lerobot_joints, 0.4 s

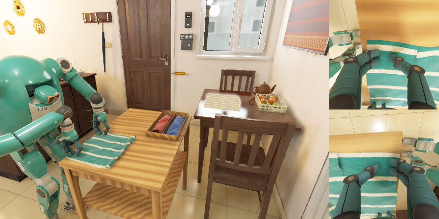R joints 51 36 -49 114 53 -105 -109, 369 -104 777, 0 0 -100, -100 -1 0, 20, tips 0 -19 145, 12 18 146, -12 18 146. L joints 39 26 -32 114 38 -116 -126, 379 127 777, 1 0 -100, 100 0 1, 19, tips 0 19 145, 12 -17 146, -12 -17 146. Torso joints 461. Base. Camera 1076 -694 1356, -29 87 -39, 95 31 -1
{"right_j1.pos": 51.0, "right_j2.pos": 36.0, "right_j3.pos": -48.8, "right_j4.pos": 114.5, "right_j5.pos": 53.0, "right_j6.pos": -104.6, "right_j7.pos": -109.2, "right_grip.pos": 16, "right_thumb_x.pos": 0.0, "right_thumb_y.pos": -19.0, "right_thumb_z.pos": 145.2, "right_index_x.pos": 11.5, "right_index_y.pos": 17.9, "right_index_z.pos": 146.2, "right_middle_x.pos": -11.5, "right_middle_y.pos": 18.1, "right_middle_z.pos": 146.3, "left_j1.pos": 39.1, "left_j2.pos": 25.8, "left_j3.pos": -31.7, "left_j4.pos": 114.2, "left_j5.pos": 38.3, "left_j6.pos": -116.4, "left_j7.pos": -125.5, "left_grip.pos": 15, "left_thumb_x.pos": 0.0, "left_thumb_y.pos": 19.2, "left_thumb_z.pos": 145.3, "left_index_x.pos": 11.5, "left_index_y.pos": -17.2, "left_index_z.pos": 145.8, "left_middle_x.pos": -11.5, "left_middle_y.pos": -17.0, "left_middle_z.pos": 145.8, "t1.pos": 461.0, "forward.pos": 0.0, "left.pos": 0.0, "turn_left.pos": 0.0}

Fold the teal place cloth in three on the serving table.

{"right_j1.pos": 49.8, "right_j2.pos": 36.3, "right_j3.pos": -49.4, "right_j4.pos": 117.2, "right_j5.pos": 52.6, "right_j6.pos": -105.2, "right_j7.pos": -107.4, "right_grip.pos": 16, "right_thumb_x.pos": 0.0, "right_thumb_y.pos": -18.9, "right_thumb_z.pos": 146.2, "right_index_x.pos": 11.5, "right_index_y.pos": 18.6, "right_index_z.pos": 146.4, "right_middle_x.pos": -11.5, "right_middle_y.pos": 18.7, "right_middle_z.pos": 146.5, "left_j1.pos": 38.1, "left_j2.pos": 27.2, "left_j3.pos": -33.4, "left_j4.pos": 117.4, "left_j5.pos": 39.3, "left_j6.pos": -116.4, "left_j7.pos": -122.7, "left_grip.pos": 18, "left_thumb_x.pos": 0.0, "left_thumb_y.pos": 19.6, "left_thumb_z.pos": 145.0, "left_index_x.pos": 11.5, "left_index_y.pos": -20.0, "left_index_z.pos": 147.0, "left_middle_x.pos": -11.5, "left_middle_y.pos": -20.1, "left_middle_z.pos": 146.8, "t1.pos": 460.8, "forward.pos": 0.0, "left.pos": -0.1, "turn_left.pos": 0.0}
